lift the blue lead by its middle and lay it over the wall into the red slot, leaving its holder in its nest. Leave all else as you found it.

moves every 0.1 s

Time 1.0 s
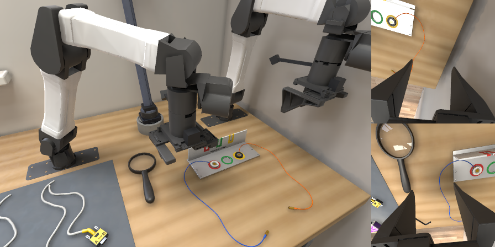C534 R493591350499600502589500546075 L578576381499600500589501545075

L500500500500500500460
R492500496 L494501496500499500460
R480500490 L485502488499498499460
R464500483 L474504480499496499500
R450498475 L463506472500494500500
R442493469 L457509467500491500500
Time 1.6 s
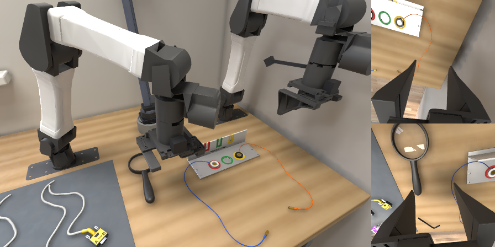C534 R483593346494600503589503545075 L572576376499600499589501545051

R439491466 L453512464501488500468
R438493467 L450516460501486500500
R438496468 L447520456501485500500
R442499470 L446521452500484499500
R447500473 L444522449499484499500
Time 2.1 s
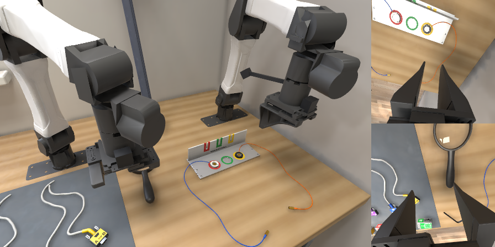C534 R461590335497600503591501542075 L553581364497600502586501552030

R459500479 L444523446497483498500
R474500487 L444524445497483498500
L445527446497483498500
L446530446497483498500
L448532448497484499500
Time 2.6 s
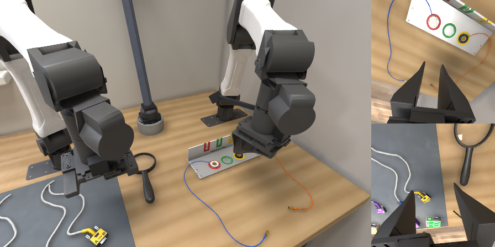C534 R453590331497600503589501545075 L533590348498600502579500562030

L450534451497485499500
L454534454497487499500
L457534457497488499500
L461533461497490499500
L467533466497491499500
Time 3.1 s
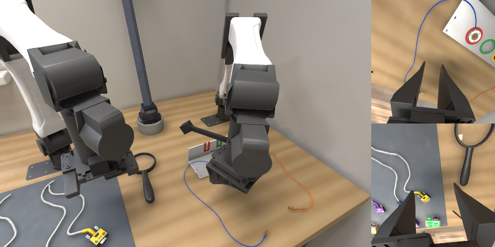C534 R453590331498600503589501546075 L517601335498600501572500569030

L475527473
L484520480
hold
L496506488
hold
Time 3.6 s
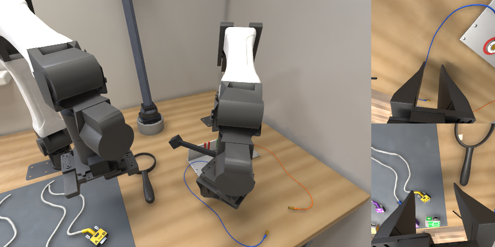C534 R453590331498600503589501546075 L513606332498600501569501572030

L497507490
L495513490
L494521491
L493529491
L494534493
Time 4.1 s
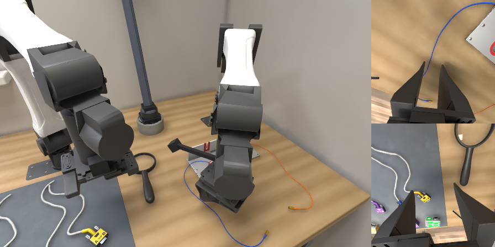C534 R453590331498600503589501546075 L512608329498600498569503573030

L495536496
L497534499
hold
L499520499
hold
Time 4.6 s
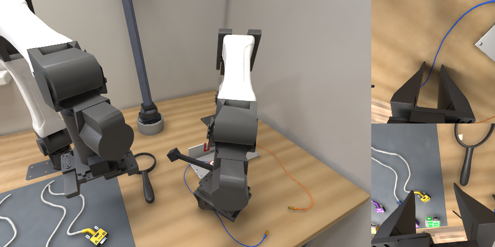C534 R453590331498600503589501546075 L511614329498600499569502573030

L499514500501499499470
hold
R498500499
hold
hold
L498504499501502499500
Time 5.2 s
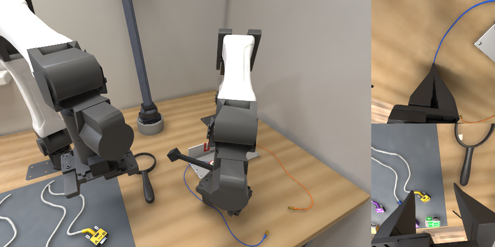C534 R453591331498600503589501546075 L511614329499600499569502573000

L497489499501508499500
L497470500501516499500
L495449502500525500500
L495435507498535500500
L495429514495542499500
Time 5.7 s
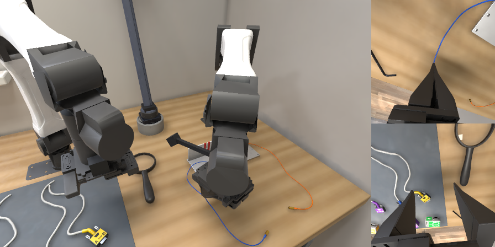C534 R453591331498600503589501546075 L510600326497600492580507559000

L495432521493547498500
L495434524490548498500
L496441521489542499500
L498450514489531500500
hold
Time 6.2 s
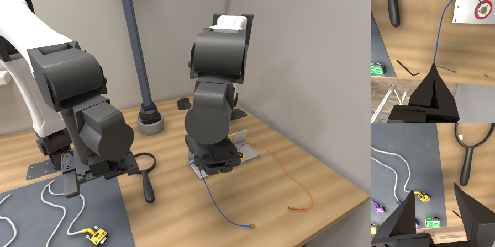C534 R453591331498600503589501546075 L508585331495599487597508522000

hold
hold
hold
hold
L497483511497515499500
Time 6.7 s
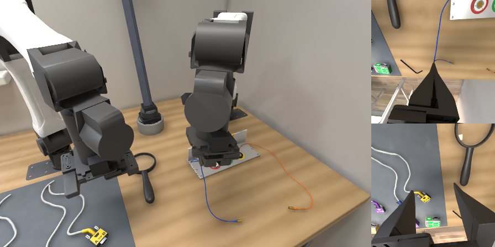C534 R453591331498600503589501546075 L508582331494599484599508513000

L495477521496527498500
L492469533494543495500
L490462546493557493500
L491460555493567491500
L494462559493574490500
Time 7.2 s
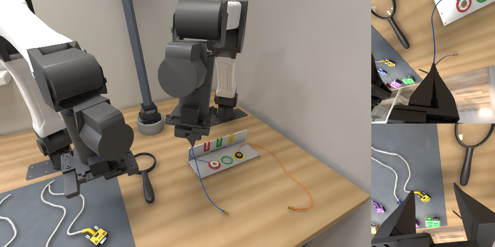C534 R453591331498600503589501546075 L503574342491598482594502466000

L498471562495577488500
L501480563497578486500
L503491565499577486500
L505498565500575486500
L509505566502570487500
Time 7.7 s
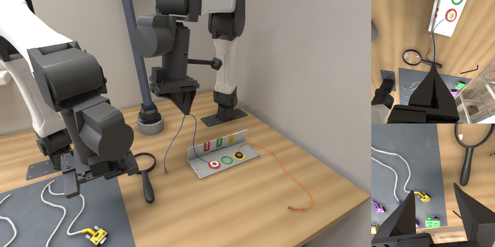C534 R453591331498600503589501546075 L500569365490599488537492407000

L514509565502565488500
L521513563503557489500
L529519561504549490500
L538524556506539491500
L547529551508529491500
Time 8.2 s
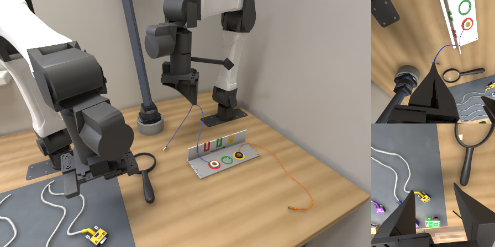C534 R453591331498600503589501546075 L507576389497600498478497403000

L552534544509520491500
L553537537511513492500
L549538528513508493500
L544537518515505494500
L534534508514504497500
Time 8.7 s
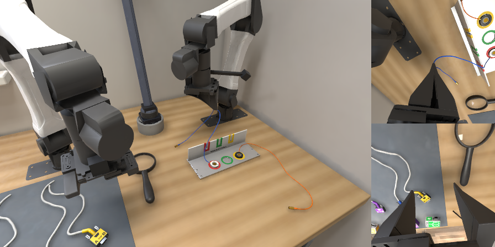C534 R453591331498600503589501546075 L525589401508599512469514406000

L525532502512504500500
L517529497509505502500
L510526494507505503500
L505520494
hold
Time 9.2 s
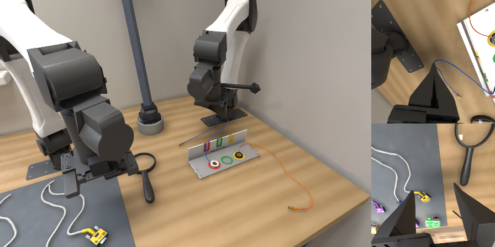C534 R453591331498600503589501546075 L532597401508597522468524408000

hold
hold
hold
hold
hold
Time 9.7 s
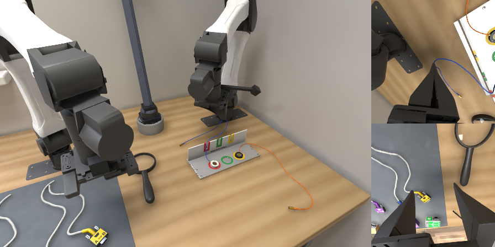C534 R453591331498600503589501546075 L532597400508597522466523409000

hold
hold
hold
hold
hold
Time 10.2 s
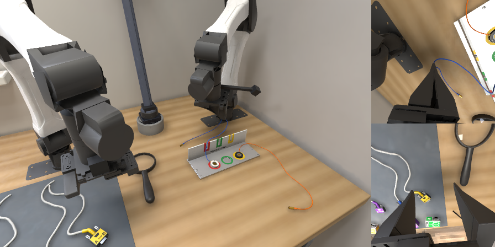C534 R453591331498600503589501546075 L532597400508597522466523409000

hold
hold
hold
hold
hold
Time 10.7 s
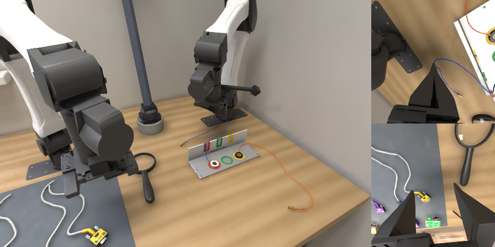C534 R453591331498600503589501546075 L532597400508597522466523409000

hold
hold
hold
hold
hold
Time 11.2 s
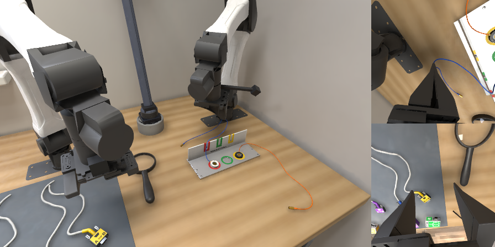C534 R453591331498600503589501546075 L532597400508597522466523409000

hold
hold
hold
hold
hold
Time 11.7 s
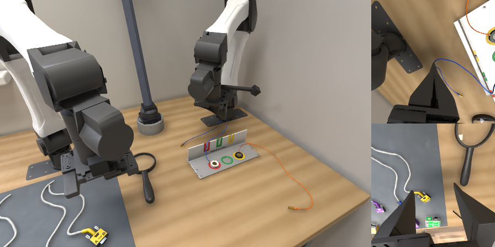C534 R453591331498600503589501546075 L532597400508597522466523409000

hold
hold
hold
hold
hold
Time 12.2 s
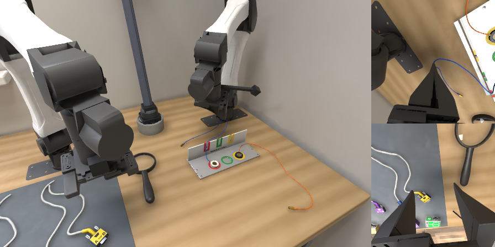C534 R453591331498600503589501546075 L532597400508597522466523409000

hold
hold
hold
hold
hold
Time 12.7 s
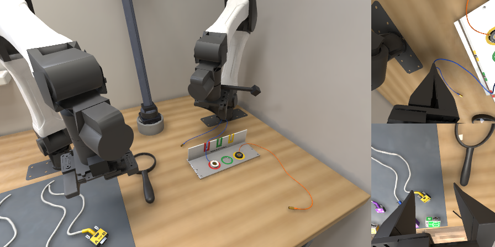C534 R453591331498600503589501546075 L532597400508597522466523409000

hold
hold
hold
hold
hold
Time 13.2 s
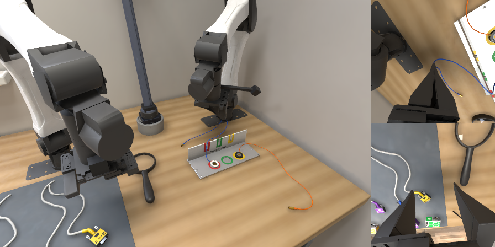C534 R453591331498600503589501546075 L532597400508597522466523409000

hold
hold
hold
hold
hold
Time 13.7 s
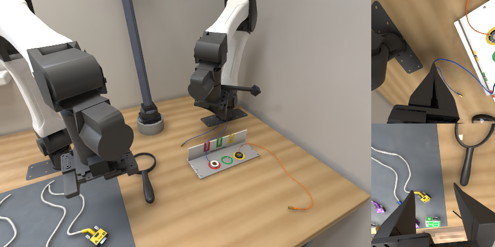C534 R453591331498600503589501546075 L532597400508597522466523409000

hold
L491511504500501500500
L482518507499502498500
L470526512497502497500
L462531515494501496500
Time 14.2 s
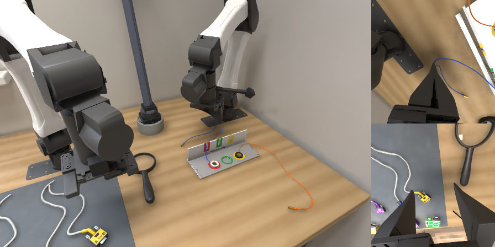C534 R453591331498600503589501546075 L528600402511597521461524411000

L457531515491499499500
L455528514488497502500
L456523512487496505500
L459519510488496507500
L464516508489496508500
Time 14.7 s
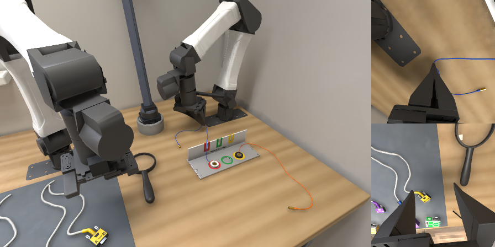C534 R453591331498600503589501546075 L513608407510599510455513411000

L471513506491496508500
L480510504
L489508502495496503500
L495506500
hold
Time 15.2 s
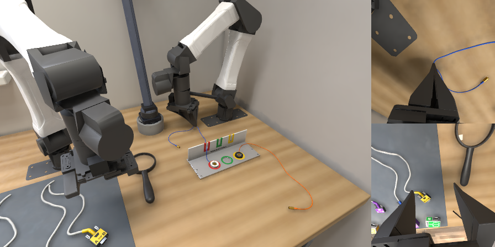C534 R453591331498600503589501546075 L506610409503600504457505410000

hold
hold
hold
hold
hold
hold
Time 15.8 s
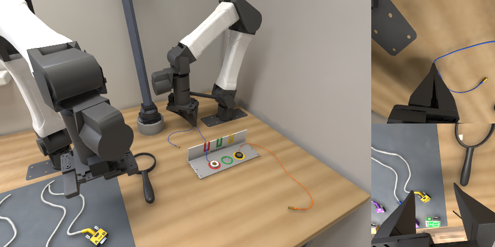C534 R453591331498600503589501546075 L506610408502600503457504410000

hold
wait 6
L502505502
L502505503
L502506505
L502506505
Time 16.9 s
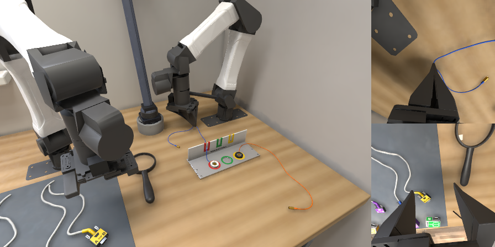C534 R453591331498600503589501546075 L506610409502600503457504410000

hold
L502505503
hold
hold
hold
hold
